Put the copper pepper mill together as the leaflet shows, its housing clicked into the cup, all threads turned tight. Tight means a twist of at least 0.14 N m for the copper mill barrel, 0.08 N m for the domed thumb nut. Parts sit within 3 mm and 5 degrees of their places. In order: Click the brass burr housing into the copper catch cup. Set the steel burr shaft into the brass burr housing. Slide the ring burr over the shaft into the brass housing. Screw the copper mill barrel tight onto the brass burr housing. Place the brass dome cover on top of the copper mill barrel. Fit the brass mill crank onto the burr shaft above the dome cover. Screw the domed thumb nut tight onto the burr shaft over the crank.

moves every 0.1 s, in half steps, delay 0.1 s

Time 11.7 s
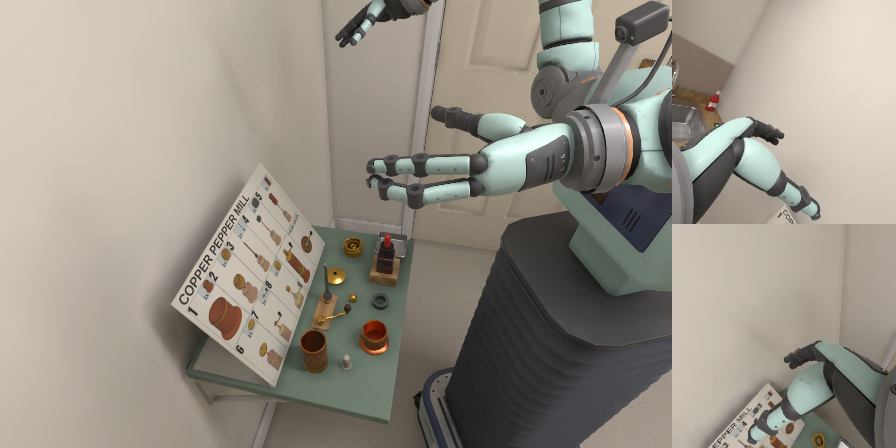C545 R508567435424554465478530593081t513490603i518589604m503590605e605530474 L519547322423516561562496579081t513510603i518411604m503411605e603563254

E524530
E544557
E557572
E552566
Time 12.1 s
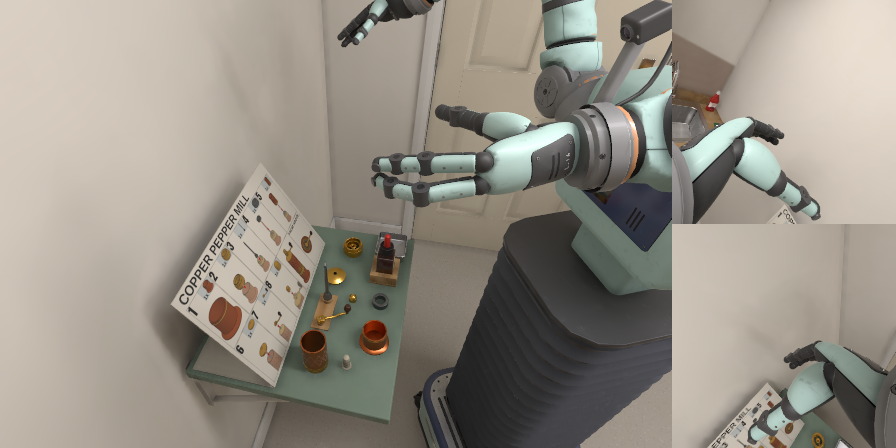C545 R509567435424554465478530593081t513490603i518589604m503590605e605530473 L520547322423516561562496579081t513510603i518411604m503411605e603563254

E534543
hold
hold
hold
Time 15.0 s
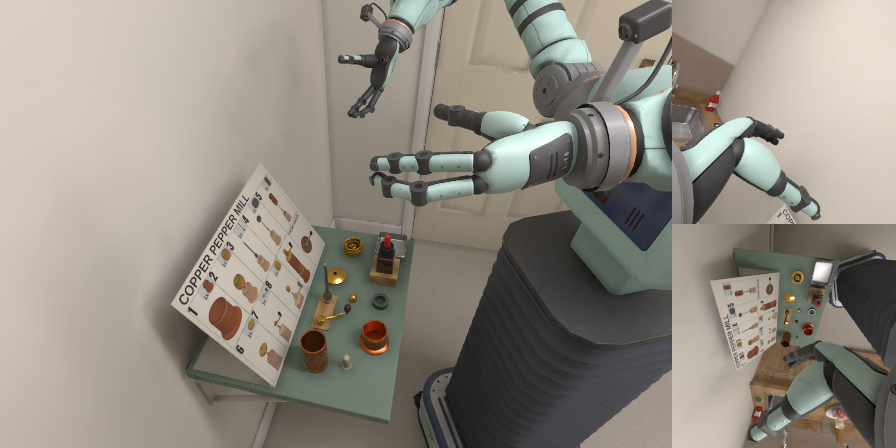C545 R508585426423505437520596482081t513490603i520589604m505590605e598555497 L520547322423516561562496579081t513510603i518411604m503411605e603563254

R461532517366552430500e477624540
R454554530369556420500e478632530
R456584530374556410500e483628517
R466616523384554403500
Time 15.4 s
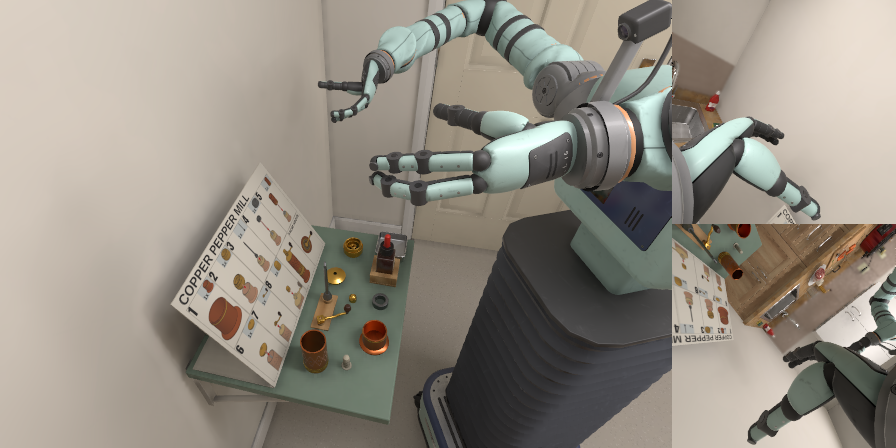C545 R497596431403509478523504403081t513490603i520589604m505590605e593581506 L520547322423516561562496579081t513510603i518411604m503411605e603563254

R481644510398552398500
R498662494411548395500e489616483
R511672491438548401500e488598477
R524672502473544410500e490574477
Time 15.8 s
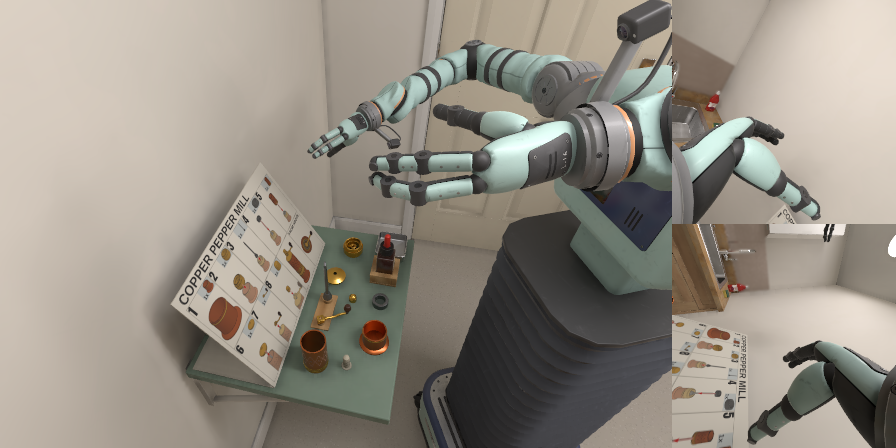C545 R494631433427567485461441429081t513490603i520589604m505590605e590608505 L520547322423516561562496579081t513510603i518411604m503411605e603563254

R537660511496534420500e488550479
R551638508506524429500e488536481
R556614504509514439500e489530483
R556586500510508449500e491524485
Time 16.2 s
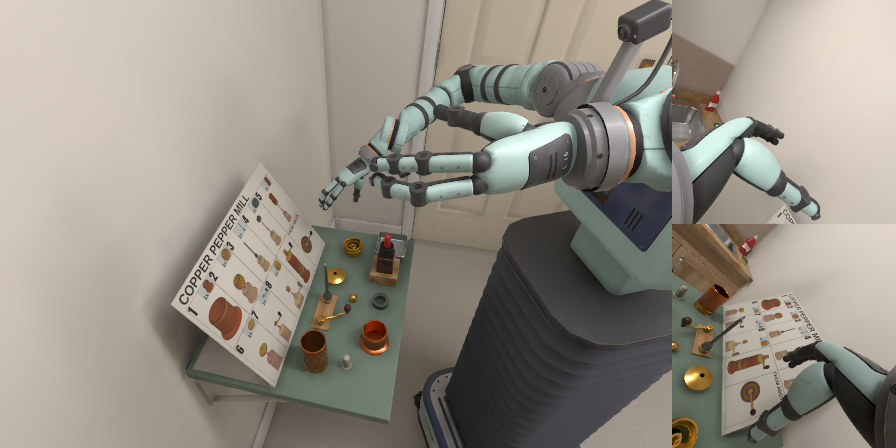C545 R504666434473596494420474447081t513490603i520589604m505590605e588621501 L520547322423516561562496579081t513510603i518411604m503411605e603563254

R550562496509504461500e491520487
R538540495506502473500e493512491
R522522498505502486500e496508494
R510506499502500494500
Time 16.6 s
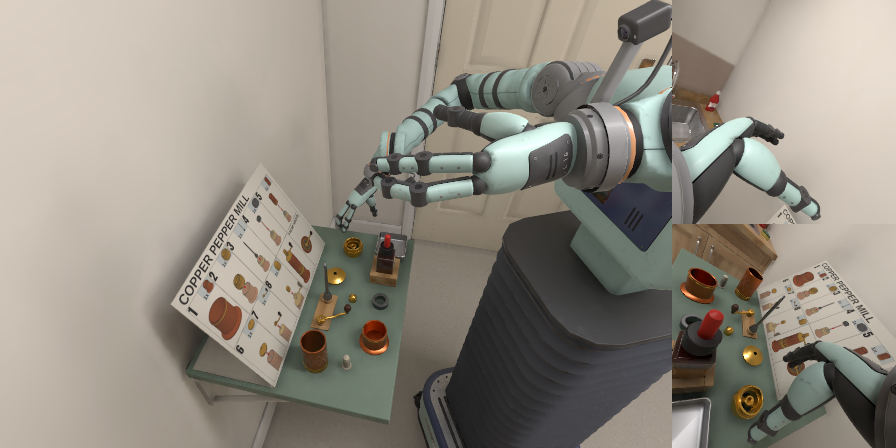C545 R514679434499600499414498448081t513490603i520589604m505590605e587626498 L520547322423516561562496579081t513510603i518411604m503411605e603563254

hold
hold
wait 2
R502494500
R502492500
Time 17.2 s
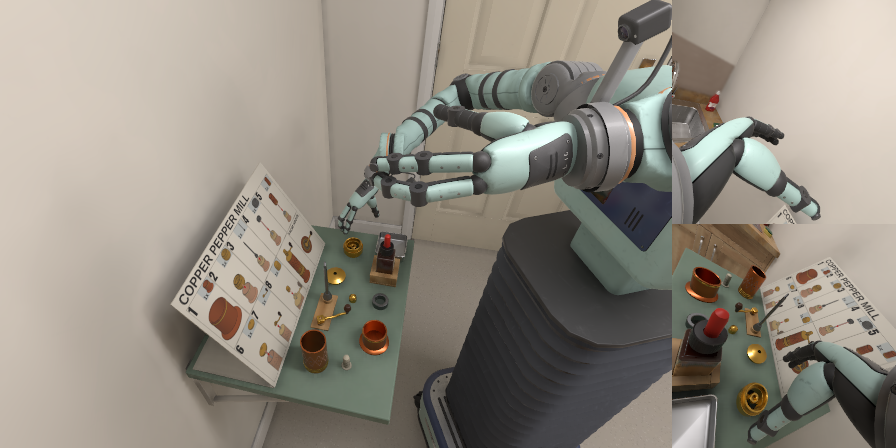C545 R515680434500600500414500448081t513490603i520589604m505590605e587626498 L520547322423516561562496579081t513510603i518411604m503411605e603563254

hold
hold
hold
R496516500t500504501i500492501m500495500
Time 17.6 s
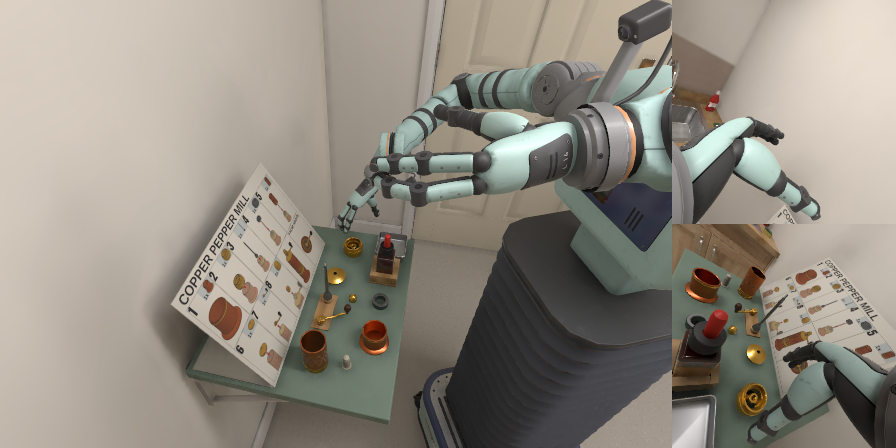C545 R515679434500600500414500448081t513490603i520589604m505590605e586626498 L520547322423516561562496579081t513510603i518411604m503411605e603563254

R488536503
R484546503502500500500t500504501m500495500
R484550503t500507500i500497500m500495500
R488544501m500495500
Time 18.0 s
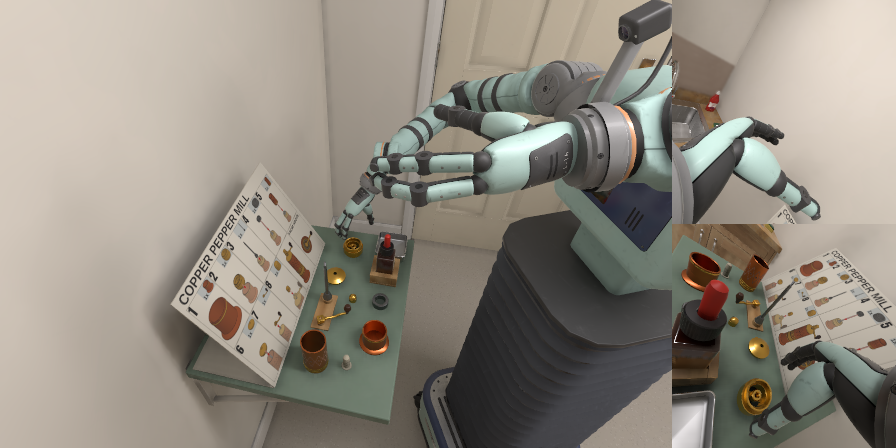C545 R512688435501600500415501448076t513494604i520581605m505585605e586630495 L520547322423516561562496579081t513510603i518411604m503411605e603563254

R494534500t500505501i500497500m500498500
R498516502t500520501i500489501m500490500
R502502502t499500500i501500500m500499500
R504498500t500498499i500502500
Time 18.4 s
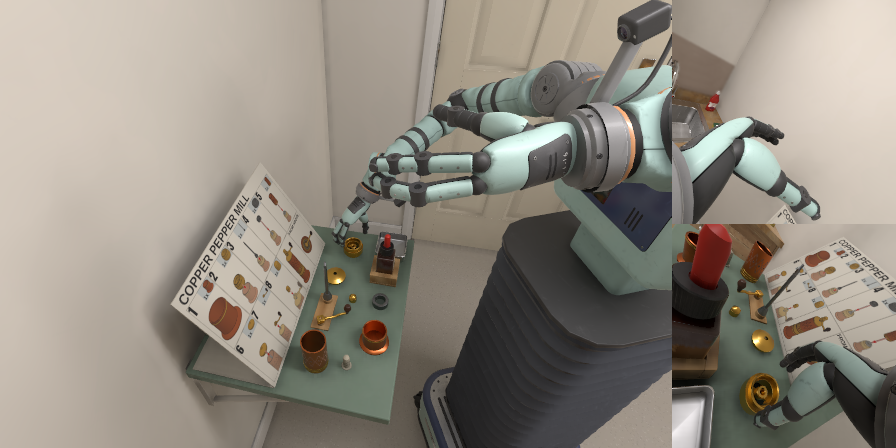C545 R510694435500600500414501448058t513506606i520575606m505578605e585634493 L520547322423516561562496579081t513510603i518411604m503411605e603563254

Rt500491499i500506499m500503500
R502500498
R502512498
R504524500498500502500
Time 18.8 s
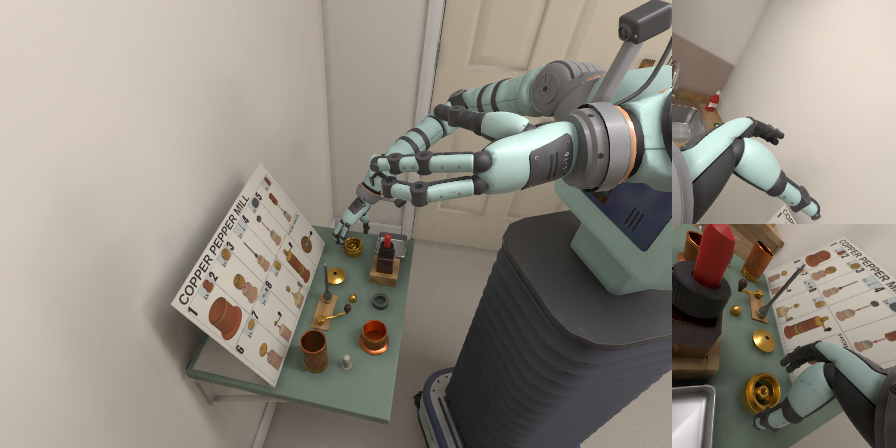C545 R510695435500600500414500448067t513500605i520579605m505579605e585634492 L520547322423516561562496579081t513510603i518411604m503411605e603563254

R504524500
R502518500500500500500
R502510500
hold
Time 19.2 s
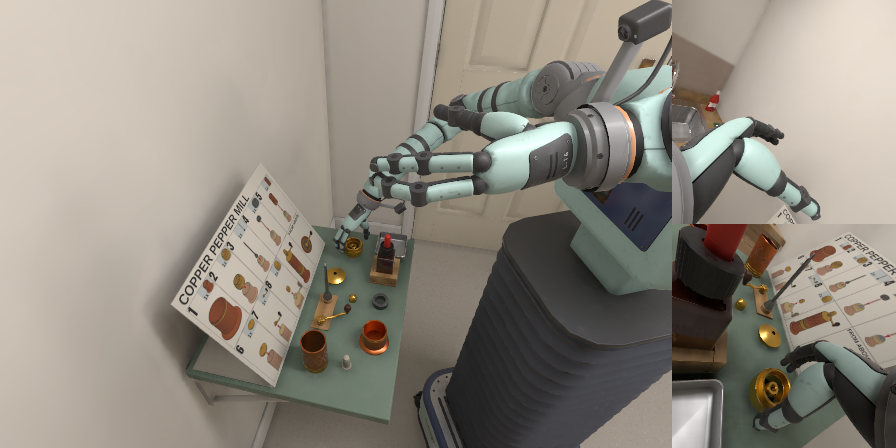C545 R511701435500600500415500448068t513499605i520580605m505579605e586637491 L520547322423516561562496579081t513510603i518411604m503411605e603563254

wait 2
Rt500504500i500494500m500495500
hold
Ri500494500m500495500
Rt500503500i500494500m500495500
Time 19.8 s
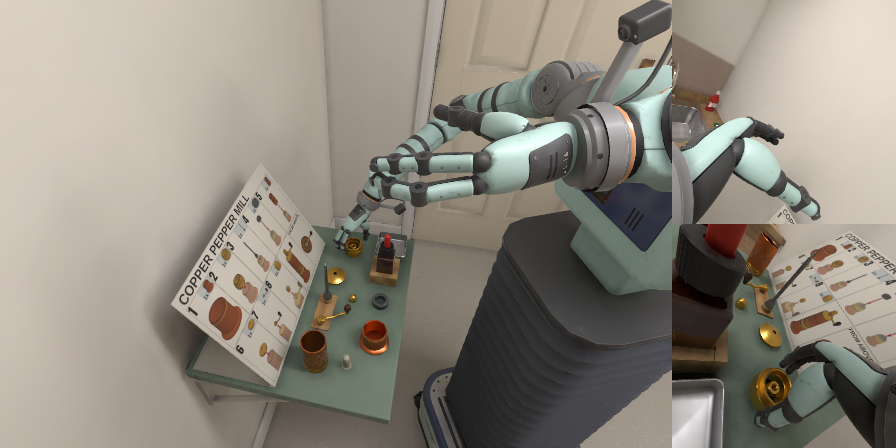C545 R511701435500600500415500448062t513502605i520576605m505576605e586637491 L520547322423516561562496579081t513510603i518411604m503411605e603563254

Rt500504500i500494500m500495500
Ri500494500m500495500
Rt500503500i500495500m500495500
Rt500503500i500495500m500495500
Rt500503500i500501500m500495500
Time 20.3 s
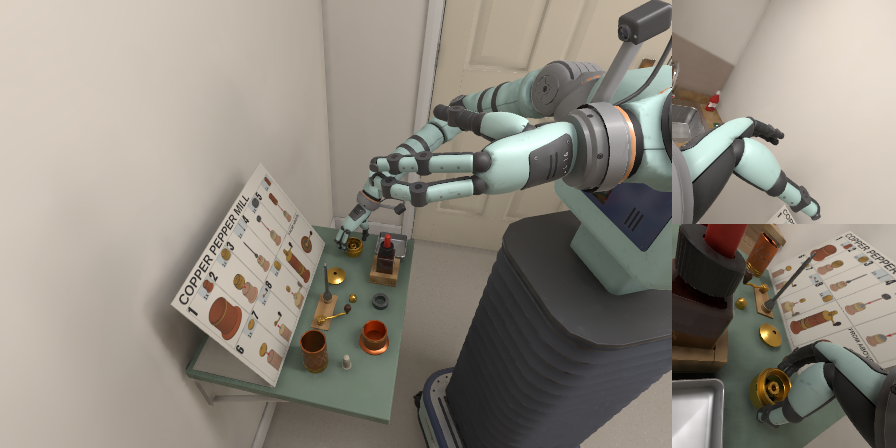C545 R511701435500600500415500448050t513506605i520568605m505569605e586637491 L520547322423516561562496579081t513510603i518411604m503411605e603563254

Rt500504500i500502500m500495500
Rt500504500m500495500
Rt500504500m500500499
Rt500511499i500493500m500494499
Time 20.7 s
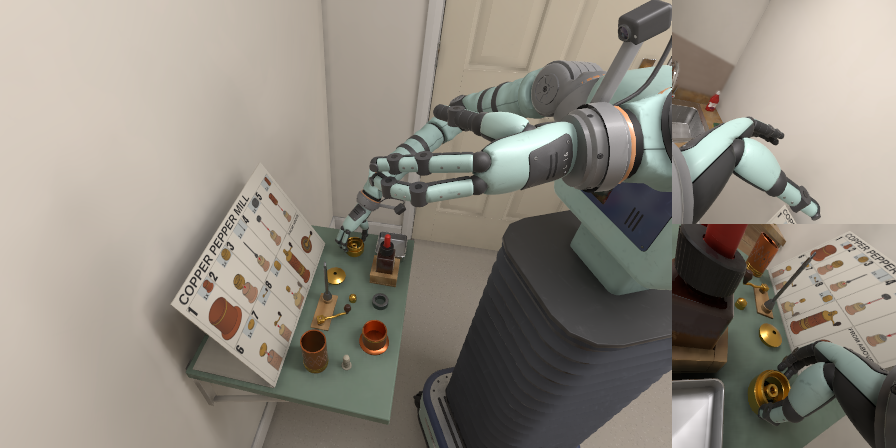C545 R511701435500600500415500448045t513509605i520568605m505565606e586637491 L520547322423516561562496579081t513510603i518411604m503411605e603563254

Rt501524495i499487498m500488496
Rt502533491i499482497m499482494
Ri499486497
Rt503534490i498484497m499478493
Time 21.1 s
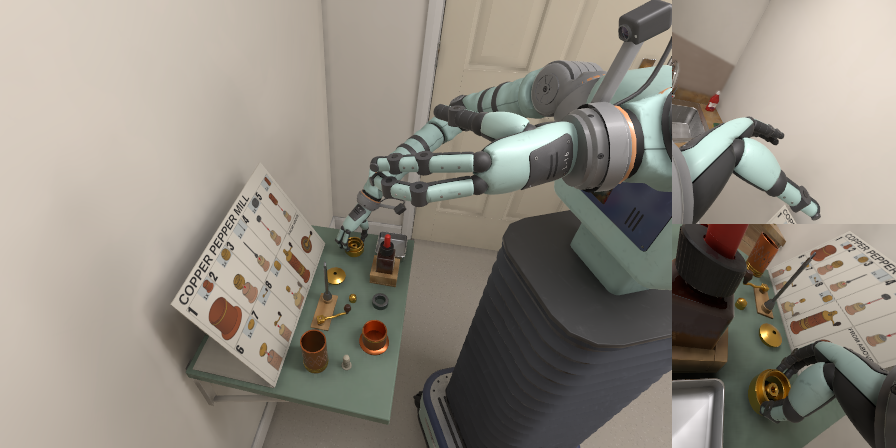C545 R511701435500600500415500448040t513512604i520564605m505566606e586637491 L520547322423516561562496579081t513510603i518411604m503411605e603563254

Rt502526494i498488498m500481495
Rt502523495i499489498m501483495
Rt501524495
hold
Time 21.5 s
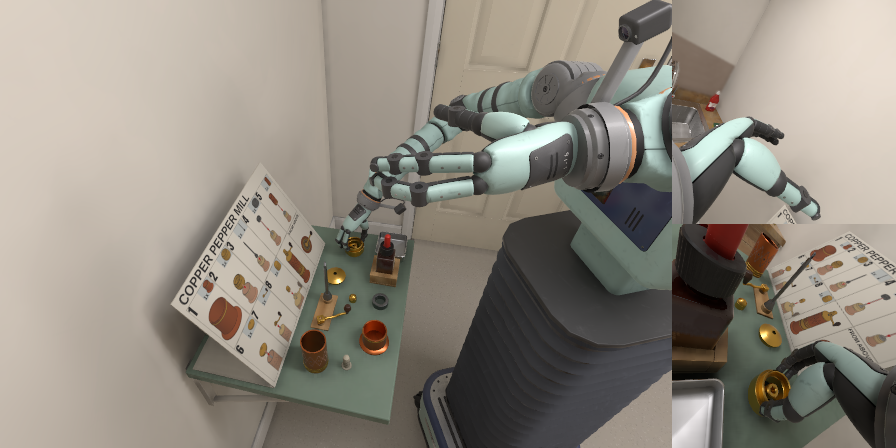C545 R511701435500600500415500448040t513511605i520563605m505565606e586637491 L520547322423516561562496579081t513510603i518411604m503411605e603563254

hold
R500484496
R499470488t502525494
R497466468500494500500
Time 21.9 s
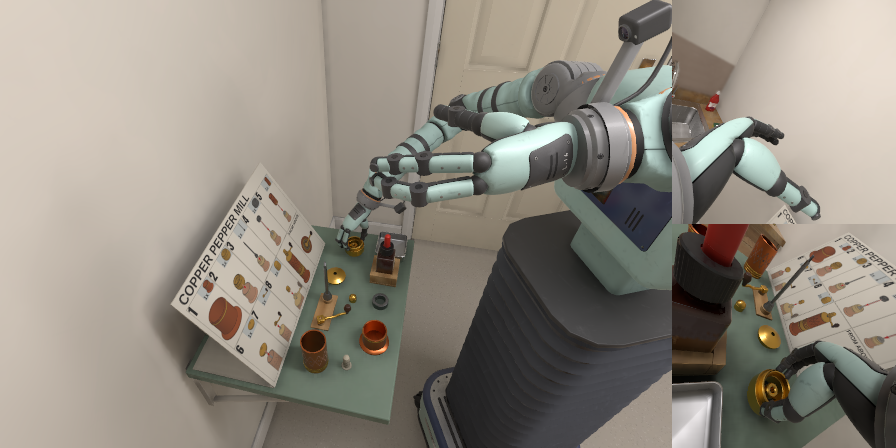C545 R510699434500600500415500448040t512511605i521563605m506564606e586637491 L520547322423516561562496579081t513510603i518411604m503411605e603563254

R496468448500488500500
R492470428500482502500t503528493i498488498m499484495
R489472413500478502500t503532491i498486497m499482494
R492474402498472500500t503535489i498484496m499481493
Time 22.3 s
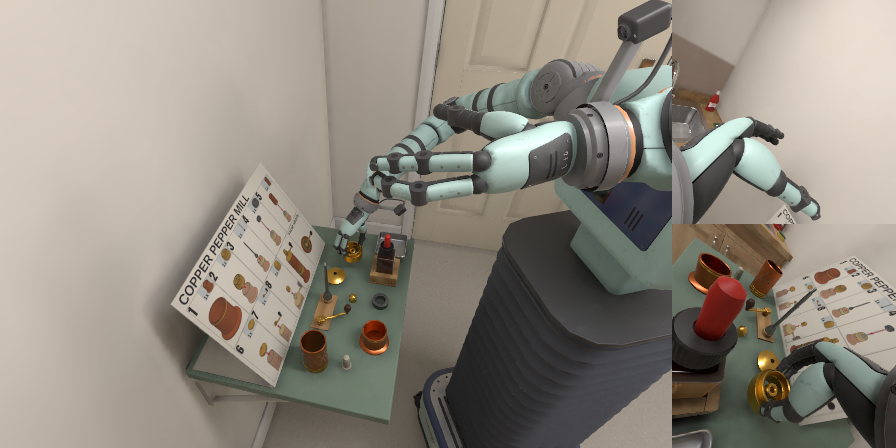C545 R509693421499600500420499439039t513512604i521563605m506564606e580637488 L520547322423516561562496579081t513510603i518411604m503411605e603563254

R498474398498468500500
R506474399498466502500t503534490
R516474402498464502500
R526474404500464502500
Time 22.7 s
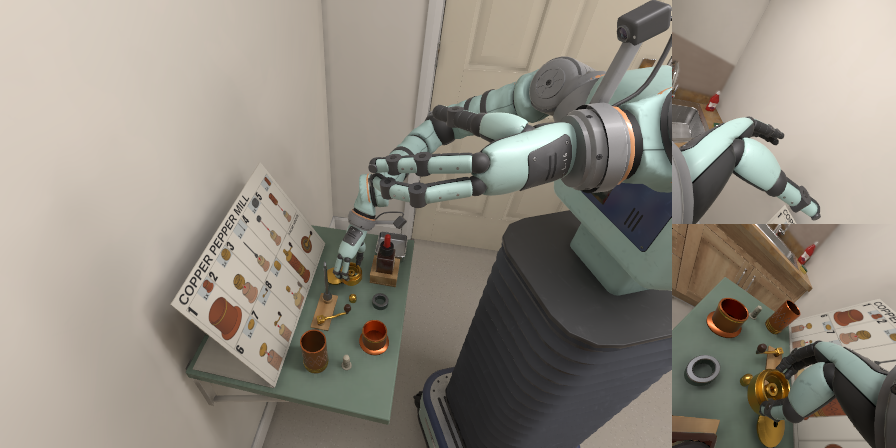C545 R508688399499600499438499422039t513512605i521563605m505564605e569638477 L520547322423516561562496579081t513510603i518411604m503411605e603563254

R533476405500466502500e468508444
R535478411498472500500
R534480419498476500500
R531486429498480500500
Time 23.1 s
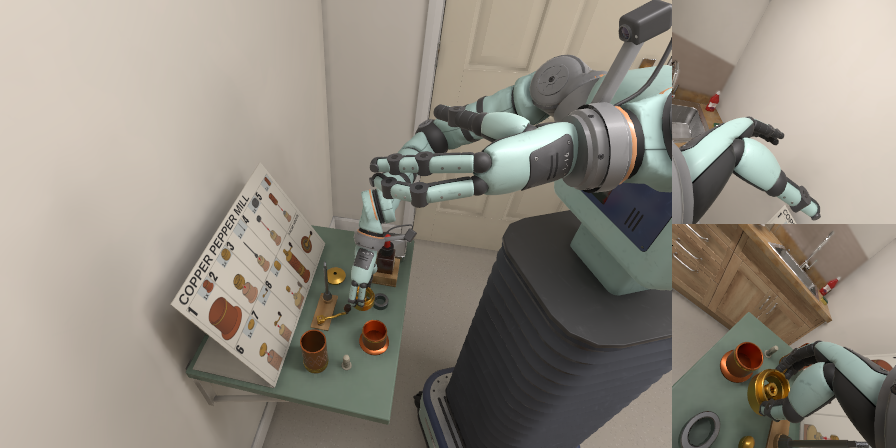C545 R515684379498600499458498409039t513512605i521563605m505564605e562639466 L520547322423516561562496579081t513510603i518411604m503411605e603563254

R527492442498486500500
R521500456500490500500
R516508469
R509516483
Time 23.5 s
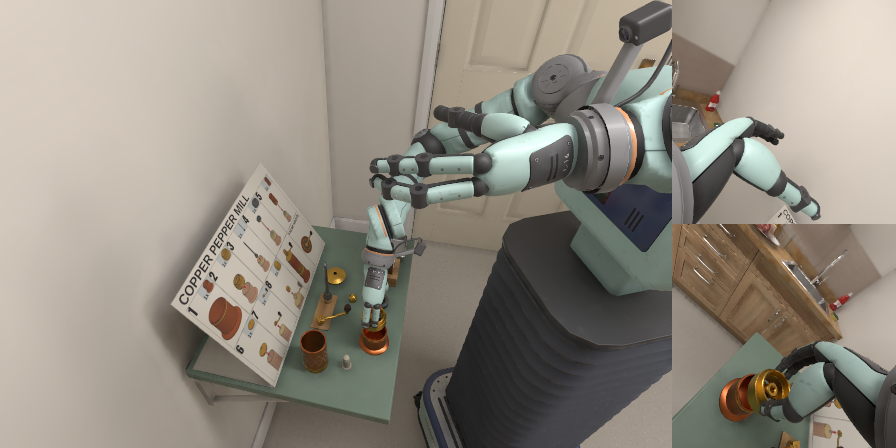C545 R519683367498600499467498406039t513512605i521563605m505564605e558640457 L520547322423516561562496579081t513510603i518411604m503411605e603563254

R506520496
R502512502
hold
hold
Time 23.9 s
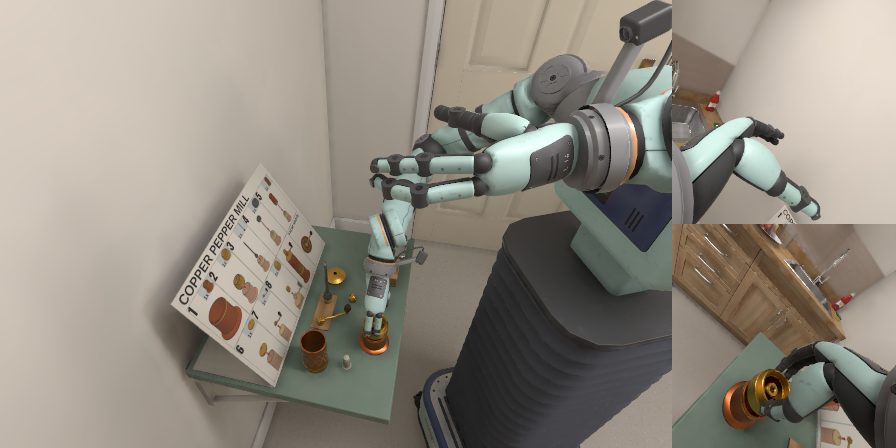C545 R520687365498600498467498406039t513512605i521563605m505564605e559642454 L520547322423516561562496579081t513510603i518411604m503411605e603563254

hold
R502496502500498502500
R502498504500498504500
R502502504
R502504502
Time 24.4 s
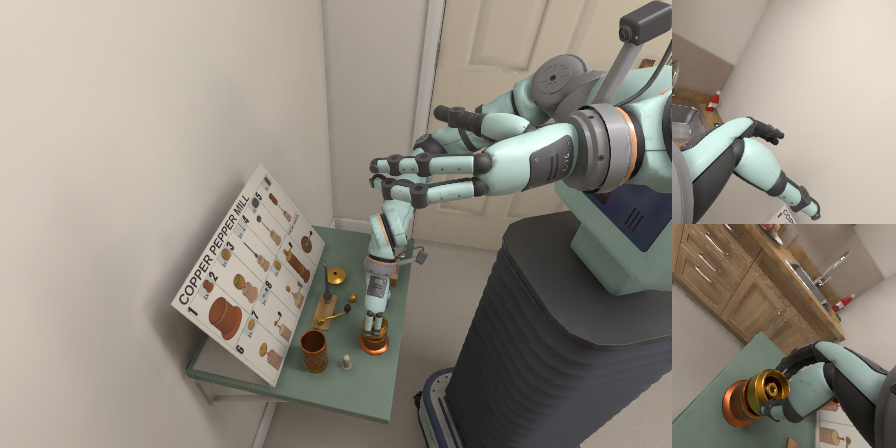C545 R520687366497600499468498405039t513512605i521563605m505564605e559642455 L520547322423516561562496579081t513510603i518411604m503411605e603563254

R502504502
R502504502
R502502500
hold
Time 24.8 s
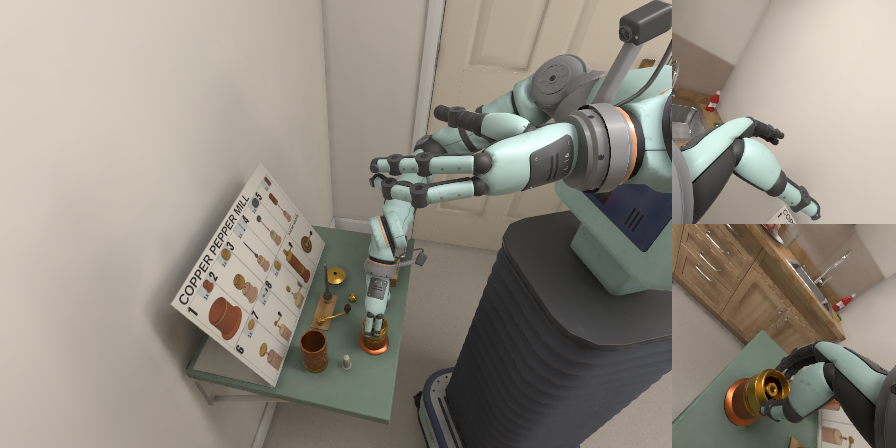C545 R520689366497600499468498405039t513512605i521563605m505564605e560643454 L520547322423516561562496579081t513510603i518411604m503411605e603563254

hold
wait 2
R502500502
R502506502
R502510502
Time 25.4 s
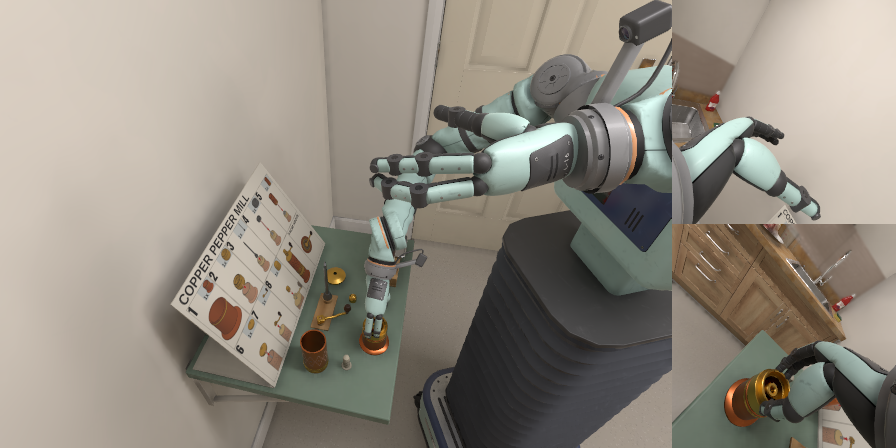C545 R520690366497600499468498405039t513512605i521563605m505564605e560643454 L520547322423516561562496579081t513510603i518411604m503411605e603563254

R502514502
R502518502
R500520502
hold
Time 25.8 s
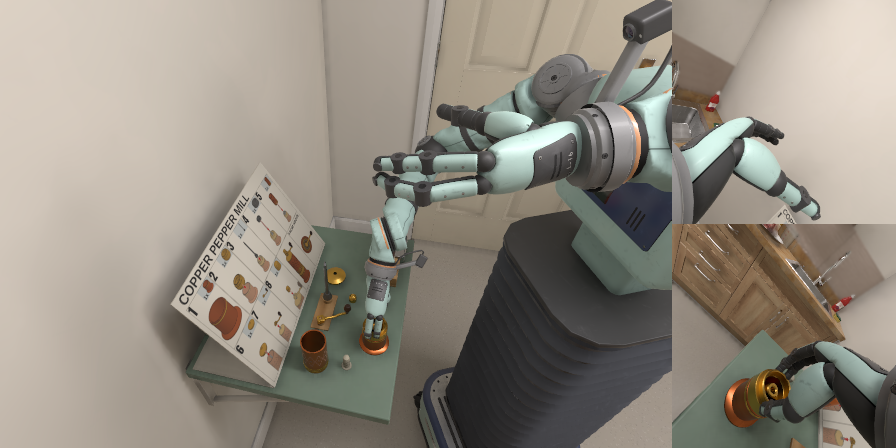C545 R520690366496600498468497405039t513511605i521562605m505563605e560643454 L520547322423515561562497579081t513510603i518411604m503411605e603563254

R502522504
hold
hold
hold
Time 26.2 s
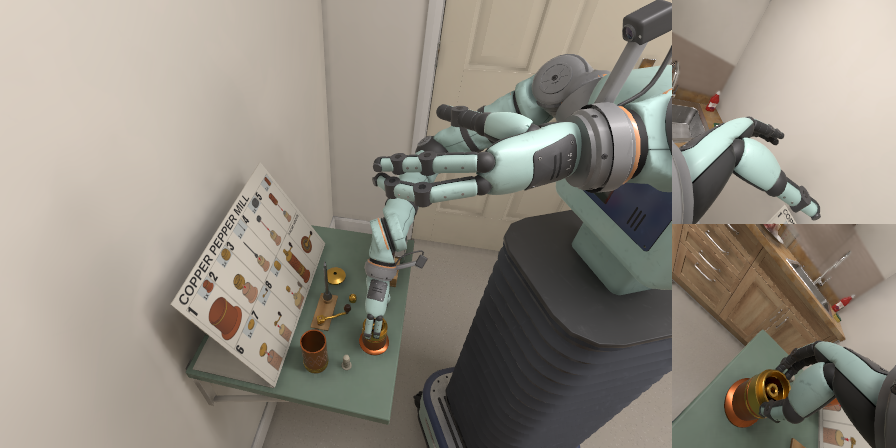C545 R520690365496600498468497405039t513511605i521562605m505563604e560644454 L520547322423515561562496579081t513510603i518411604m503411605e603563254

R502522504
hold
R502524504
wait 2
R500496502t501519497i499493499m500491498
R500492502t501500500i500499500m500499500
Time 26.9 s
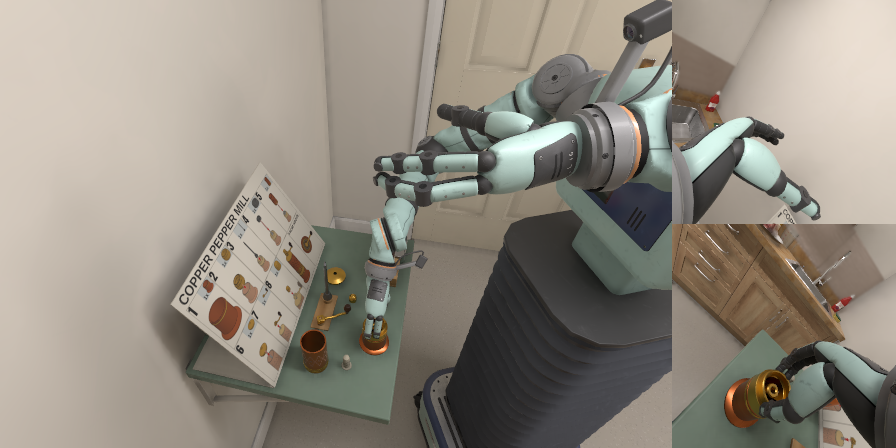C545 R520690366496600498468497405039t513511604i521562605m505563605e560644454 L520547322423515561562497579081t513510603i518411604m503411605e603563254

R500494502500502500500t500499500i500501500m500501500
Rt500498500i500501500
Rt499499500i500502500m500502500
Rt499498500i500502500m500502500
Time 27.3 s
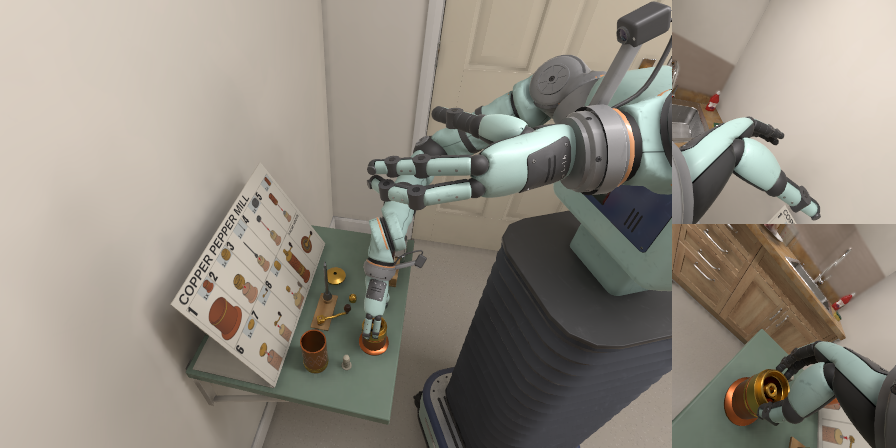C545 R520690366496600499467498406044t514508605i521564605m505565605e560643454 L519547322423516561562496579081t513510603i518411604m503411605e603563254

Rt499494500i499509500m500509500
Rt500491500i499515500m500515500
Rt500493500i499514500m500514500
R502498502t500497500i499506500m500506500
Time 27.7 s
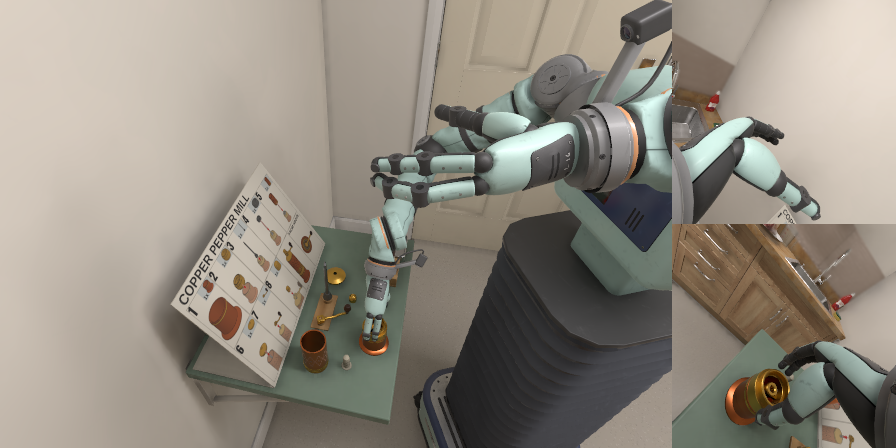C545 R520689366496600499467498406061t513502605i520575605m505576605e560643454 L520547322423516561562496579081t513510603i518411604m503411605e603563254

hold
Ri500498500m500498500
R502498502m500498500
hold
R500490502t500505500i500495500m500495500
R500472504t500510500i500489500m500490500
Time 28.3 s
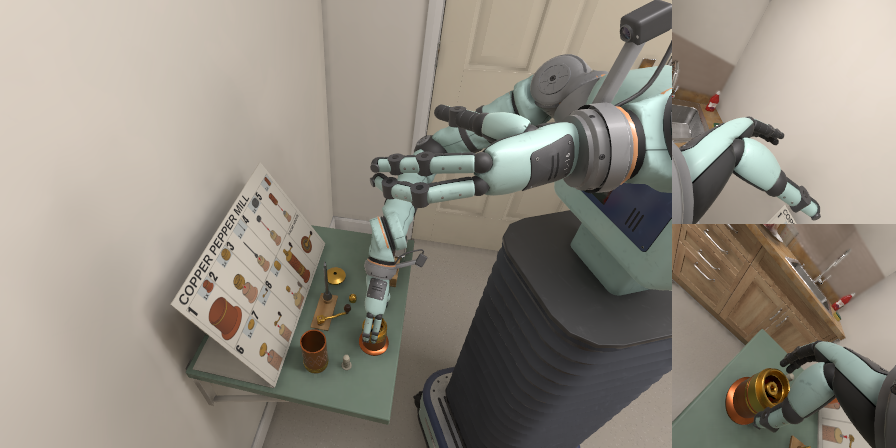C545 R520690366496600499467498406065t513500605i520578605m505578605e560643454 L520547322423516561562496579081t513510603i518411604m503411605e603563254

R493458513t500511500i500488500m500488500
R478452526498502500500t500511500i500488500m500488500
R465448539496506498500t500510500i500490500m500489500
R456444552496510496500t500509500i500495500m500495500
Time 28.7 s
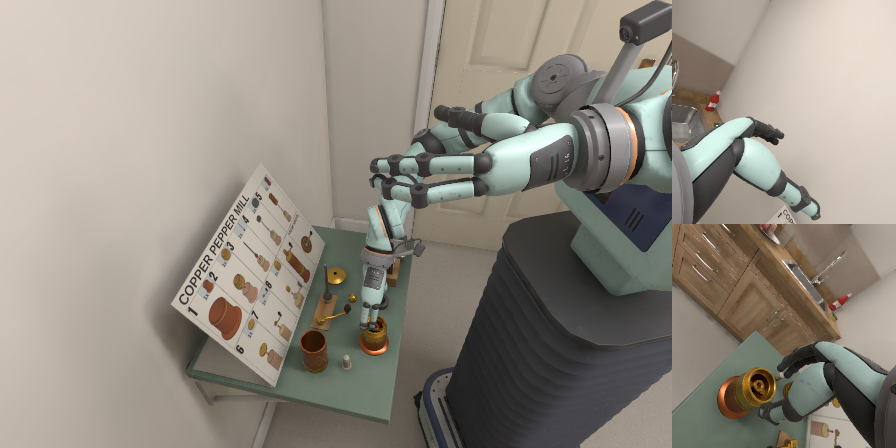C545 R518683368496600499467497406046t513509605i520567605m505568605e558639457 L520547322423516561562496579081t513510603i518411604m503411605e603563254

R449444560496512496500t500503500i500496500m500495500
R445444563496512498500t500503500i500498500m500498500
R448448558496510498500t500503499i500497499m500497499
R454452552496510498500t501515496i499492498m500493497
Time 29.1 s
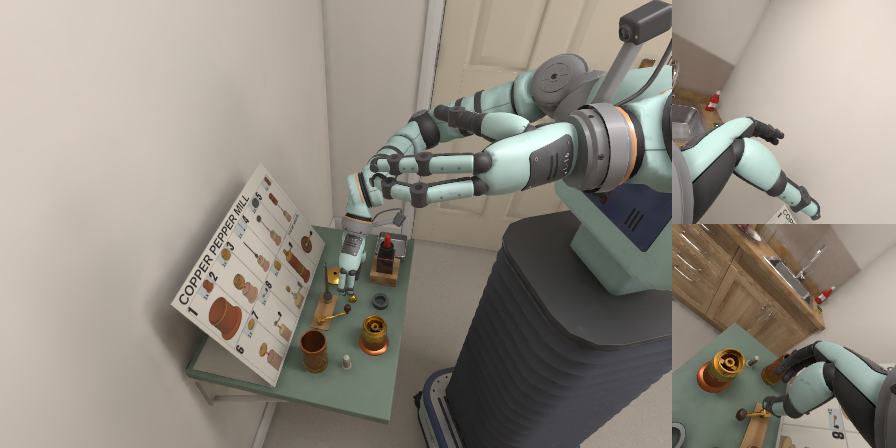C545 R506670381498600495459495409029t513518605i520560605m505559605e555631466 L520547322423516561562496579081t513510603i518411604m503411605e603563254

R460460547496508498500t500504499i500498499m500498499
R465470541498506498500t501511497i500495499m500495499
R472482532t499494502i501504501m500504502
R480494526498502500500
